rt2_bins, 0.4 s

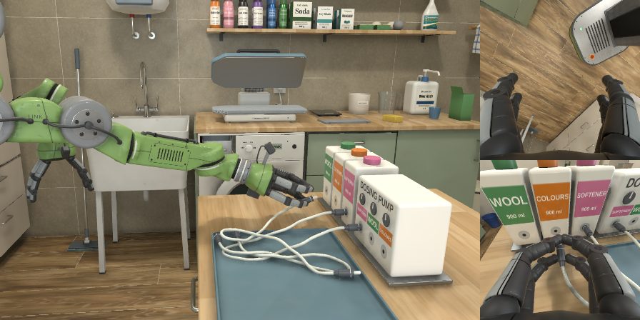R 516 -699 64, 28 -90 -33, -96 -29 0, 0, tips 19 -2 145, 18 8 146, -18 15 146, -18 -10 146. L 385 -57 35, 0 0 -100, -86 51 0, 126, tips 18 74 147, 18 -74 147, -18 -74 147, -18 74 147. Base. Camera -430 -879 400, 91 34 -26, 35 -94 1

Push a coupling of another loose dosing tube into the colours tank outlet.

0 138 106 124 143 134 138 255 128 128 128 128 128 128 128 128 128 128 128 128 128 128 128 128 128 128 0 128 128 128 128 128 128 128 128 128 128 128 128 128 128 128
